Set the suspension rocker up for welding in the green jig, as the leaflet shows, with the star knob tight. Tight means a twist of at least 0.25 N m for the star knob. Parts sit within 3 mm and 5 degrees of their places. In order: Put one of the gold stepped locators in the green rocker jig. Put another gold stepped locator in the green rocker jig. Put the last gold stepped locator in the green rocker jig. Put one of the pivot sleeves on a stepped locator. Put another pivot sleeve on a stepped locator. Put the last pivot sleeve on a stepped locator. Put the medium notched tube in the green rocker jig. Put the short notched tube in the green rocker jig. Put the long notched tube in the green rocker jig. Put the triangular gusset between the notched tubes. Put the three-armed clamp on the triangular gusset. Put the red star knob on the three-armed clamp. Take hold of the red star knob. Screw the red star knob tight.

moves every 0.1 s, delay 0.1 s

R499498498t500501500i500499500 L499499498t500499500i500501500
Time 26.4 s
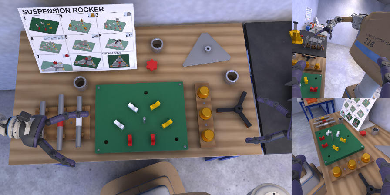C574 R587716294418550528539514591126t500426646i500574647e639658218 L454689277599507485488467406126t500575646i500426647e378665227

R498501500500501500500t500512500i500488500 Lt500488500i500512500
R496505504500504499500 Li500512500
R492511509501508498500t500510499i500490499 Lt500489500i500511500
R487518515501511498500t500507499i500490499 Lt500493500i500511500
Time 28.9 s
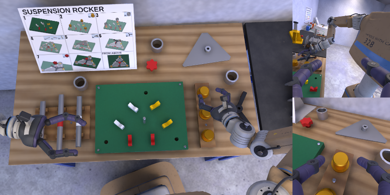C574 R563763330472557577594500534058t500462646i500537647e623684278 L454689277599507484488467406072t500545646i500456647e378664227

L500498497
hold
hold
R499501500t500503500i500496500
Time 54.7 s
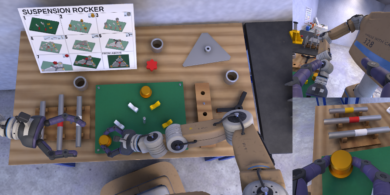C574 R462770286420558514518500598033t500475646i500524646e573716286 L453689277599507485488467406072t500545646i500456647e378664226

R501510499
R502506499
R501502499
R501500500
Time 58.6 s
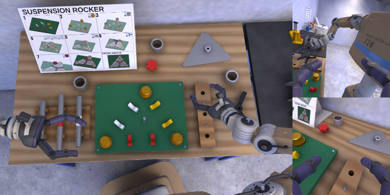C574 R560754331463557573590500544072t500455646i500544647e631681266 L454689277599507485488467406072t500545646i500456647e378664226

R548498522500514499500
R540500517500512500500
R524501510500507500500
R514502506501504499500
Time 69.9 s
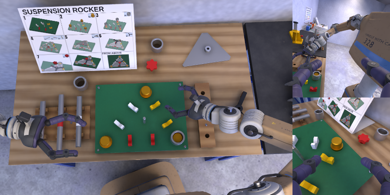C574 R528754326433556549560501580073t500455646i500544647e625697266 L454689277599507485488467406072t500545646i500456647e378664226

R493498546501510500500
R495498534501507500500
R497498521501504500500
R499498509
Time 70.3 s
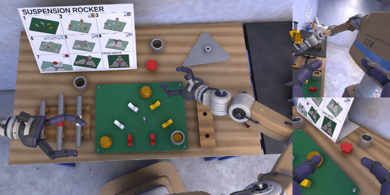C574 R525754345439554558569500572073t500455646i500544647e615704274 L454689277599507485488467406072t500545646i500456647e378664226

R500499501500501500500
hold
hold
hold
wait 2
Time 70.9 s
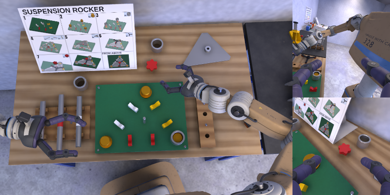C574 R525754346440554558570501572073t500455646i500544647e614704274 L454689277599507485488467406072t500545646i500456647e378664226

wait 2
R500501498e498507498 L500501498
R500508499e495521494 L500508498e501511502
R500516499e493534490 L500516498e501519502
R500521498e491540488 L500521498e501524502
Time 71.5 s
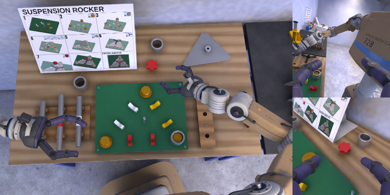C574 R525757346440555558570501572073t500455646i500544647e614708272 L454692277599507484488467406072t500545646i500456647e378665227

R500524499e489542488 L500524498e501526502
R500522499e488540489 L500523498e501525502
R500518499e489537490 L500519498e501523502
R500510499e490532493 L500510499e500517501
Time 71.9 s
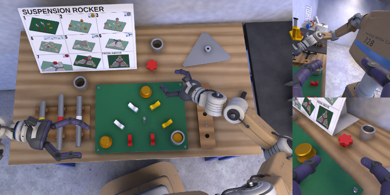C574 R525768346440554558570501572073t500455646i500544647e609729266 L454703277599507484488467406072t500545646i500456647e378677227

Re491520495
L500499498
hold
hold
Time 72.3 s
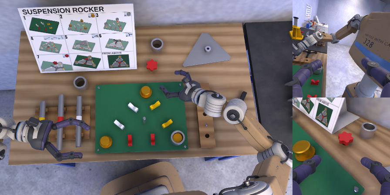C574 R525769346440554558570500572073t500455646i500544647e607734264 L454704277599507485488467406072t500545646i500456647e377679227

hold
R499498503500502500500
R497497510500504500500
R493497525500509499500
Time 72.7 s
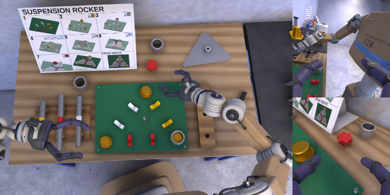C574 R525769348441554560572501570073t500455646i500544647e605735265 L454704277599507485488467406072t500545646i500456647e378679227

R490497538500514499500
R487497547499516499500
R486497551499518499500
R486498550499518499500
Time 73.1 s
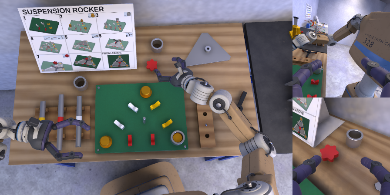C574 R520769368457556571585501552073t500455646i500544647e588737275 L454705277599507485488467406072t500545646i500456647e378679227

R487498545500517499500e454489528
R491497535500513498500
R495496522500509499500
R498497509
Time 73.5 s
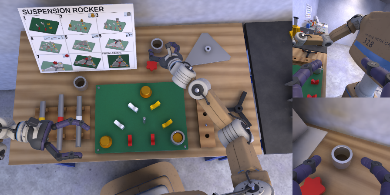C574 R516769383470557576593500536073t500455646i500544647e576734283 L453705277599507485488467406072t500545646i500456647e377679227

R500498502 L502498498
hold
hold
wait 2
R501501500t500502500i500497500
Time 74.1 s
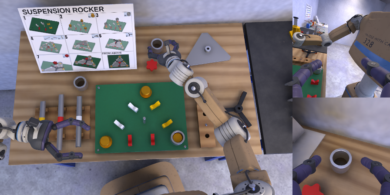C574 R516769385472557577594500534073t500455646i500544647e573733284 L454704277599507485488467406072t500545646i500456647e377678227

R500505502t500509499i500488499
R498510505t500503500i500497500
R497515508t500510499i500486498
R496518508t500500501i500502501
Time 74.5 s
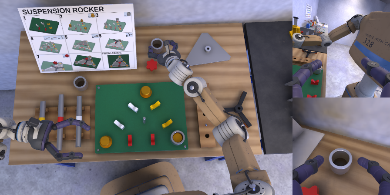C574 R516771387472557577594500534060t500461645i500537646e571732285 L454704277599507485488467406072t500545646i500456647e377678227

R497517508
R498512505i500506501
R499507502
R500502500
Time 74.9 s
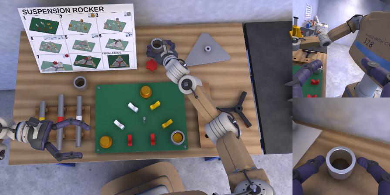C574 R514779391472557577594500534061t500461646i500538647e563730288 L454704277599507485488467406072t500545646i500456647e377678227

R501499499500501499500
hold
R501498498500500500500t500505500i500495500
hold
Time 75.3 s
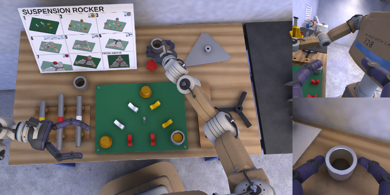C574 R514780391473557577594499533062t500461646i500539647e563729288 L454704277599507485488467406072t500545646i500456647e377678227

Rt500505500i500495500
Rt500505500i500495500
Rt500501500i500495500
Ri500495500
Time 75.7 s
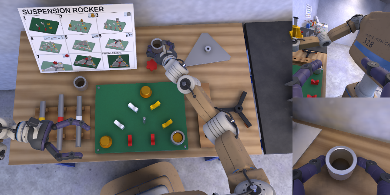C574 R514780391472557577594500534052t500466647i500534647e563729288 L454704277599507485488467406072t500545646i500456647e377678227

Rt500506499i500493499
Rt500514497i500484496
Rt500521494i500474492
Rt500521494i500472491
Rt500521494i500471491
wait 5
R502497498
hold
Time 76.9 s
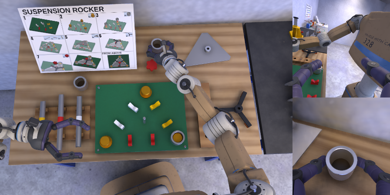C574 R514780391473557577594500534047t500468646i500532647e563729288 L454704277599507485488467406072t500545646i500456647e377678227

hold
hold
R501490498
R500481498
R499467494
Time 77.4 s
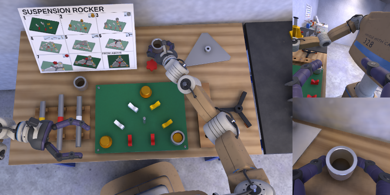C574 R514778391473558577594500534047t500468646i500532647e565730287 L454704277599507484488467406072t500545646i500456647e377678227

R498456488500499500500e516500501
R496457477500497500500e519503497
R494463467500496500500e517508492
R492478458500496500500e514513486
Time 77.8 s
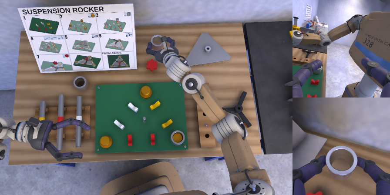C574 R513762384471558576593499536047t500468646i500532647e573733285 L454704277599507484488467406072t500545646i500456647e377678227

R490489451500495500500e514516481
R488496448500494501500e513516479
R488498446500494501500e513514479
R489501447500494500500
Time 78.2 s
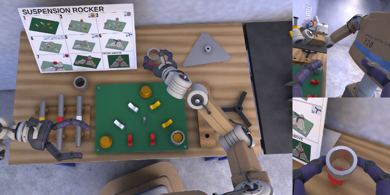C574 R509758366466557574591500542047t500468646i500532647e578738278 L454704277599507484488467406072t500545646i500456647e377679227

R489503449500494500500
R490507453500494500500
R491508461500495500500
R494506472
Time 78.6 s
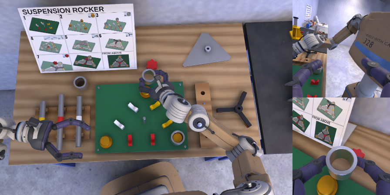C574 R504760344459557571587500550047t500468646i500532647e585742269 L454704277599507484488467406072t500545646i500456647e378679227

R496502482500498500500e504499500
R499500491
hold
hold
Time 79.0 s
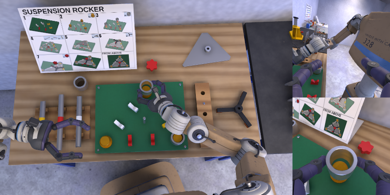C574 R502762336457557570585499553047t500468646i500532647e588742268 L454704277599507484488467406072t500545646i500456647e378679227

hold
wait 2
R499499499
hold
hold
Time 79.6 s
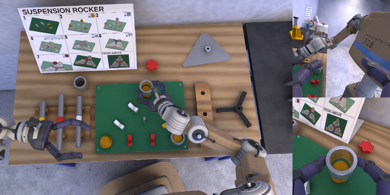C574 R501762336457557570585499553047t500468646i500532647e588742268 L454704277599507485488467406072t500545646i500456647e378679227

hold
R500500499
R500502499499500499500
R499503499
R500505499
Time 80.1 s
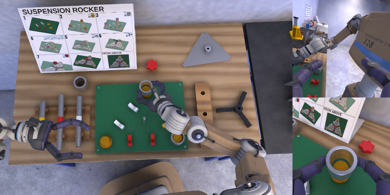C574 R501763336458558569585499553047t500468646i500532647e587743268 L454704277599507485488467406072t500545646i500456647e378679227

R500508499
R501511499
R501512498
R500512498
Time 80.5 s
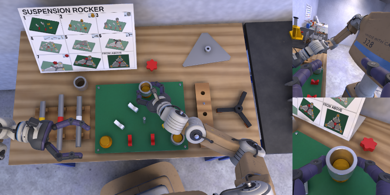C574 R501768337458558569585499553047t500468646i500532647e587743267 L454704277599507485488467406072t500545646i500456647e378679227

R500509498
R501505499
hold
hold
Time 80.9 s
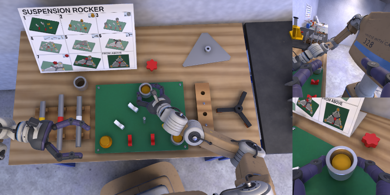C574 R501772336458558569585499553047t500468646i500532647e587743267 L454704277599507485488467406072t500545646i500456647e378679227

hold
R500499499t500510498i500485497
Rt500500501i500499500
Rt500498500i500502500
Rt500496500i500504500
Rt500494500i500505500
Rt500495500i500505500
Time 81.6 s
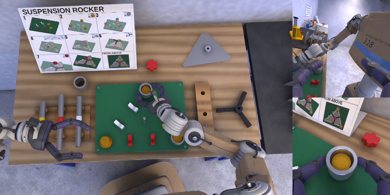C574 R501772337458558569585499553054t500465646i500535647e587743267 L454704277599507485488467406072t500545646i500456647e378679227

Rt500498500i500503500
Ri500501500
R501496499t500498500i500502500
R501490499e499498505
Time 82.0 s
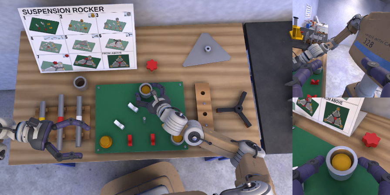C574 R501772336458558569585499553061t500461646i500539647e587743267 L454704277599507485488467406072t500545646i500456647e378679227

R500481499e498497506
R500472498499500500500e494499504
R500469499t500505500i500495500e489502501
R501474499e487505498
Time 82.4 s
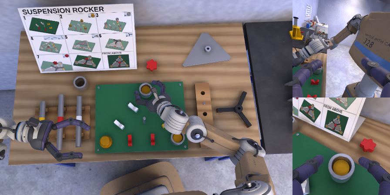C574 R501763336458559569585500553064t500459646i500540647e587742268 L454704277599507485488467406072t500545646i500456647e378679227

R501482499t500505500i500495500e488504498
Rt500505500i500495500e493502499
R500497499t500503499i500496499
Rt500509498i500487497
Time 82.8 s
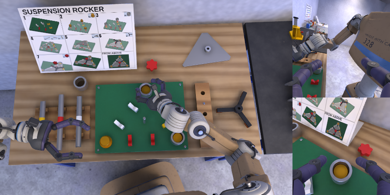C574 R501757336458559569585500553050t500467646i500533647e583744267 L454704277599507485488467406072t500545646i500456647e378679227

Rt500504499i500495499
Rt500509499i500488498
Rt500497501i500504501
hold
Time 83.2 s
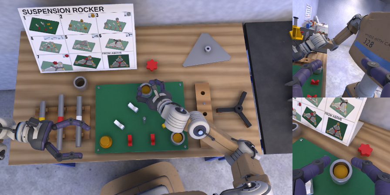C574 R501757336458559569585500553033t500474645i500524645e583744267 L454704277599507484488467406072t500545646i500456647e378679227

L502498500498499500500
L503498503495498500500
L504497505492497500500
L506497508488496500500
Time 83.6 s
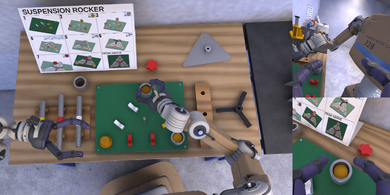C574 R501757336458559569585500553044t500469646i500530646e583744267 L454704278599506486489462408072t500545646i500456647e378679227

L508496511485495500500
L508495514481494499500
L509494516478492499500
L510495518474491498500
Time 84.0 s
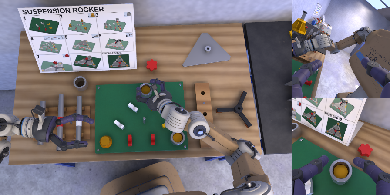C574 R501757336458559569585500553045t500469646i500530646e583744267 L458702285600502494497437423072t500545646i500456647e379682228

L510494521471491497500
L510494524467490496500e506508507
L510494526464489495500e506506507
L510494527462489493500
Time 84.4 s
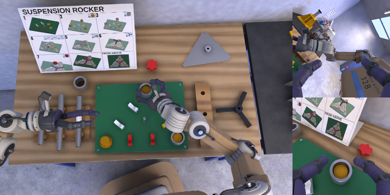C574 R501757336458559569585500553045t500469646i500530646e583744267 L461701294600498506501410455072t500545646i500456647e380684230

L508495528460489491500
L507496530457488488500
L505496532454488486500
L503497532453488484500
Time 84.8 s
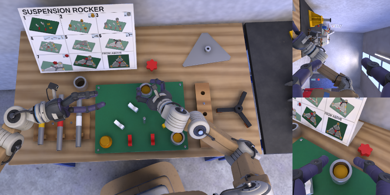C574 R501757336458559569585500553045t500469646i500530646e583744267 L465699310596493527486404525072t500545646i500456647e383690233

L501499531452488482500
L499501532450488478500e508511506
L497503531451488476500
L494505530450487473500
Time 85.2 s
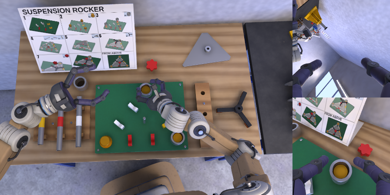C574 R501757336458559569585500553045t500469646i500530646e583744267 L465699323589492546458444572072t500545646i500456647e385694234

L492508528451487471500
L490511526452487469500
L488513524453486467500
L486515521455485466500
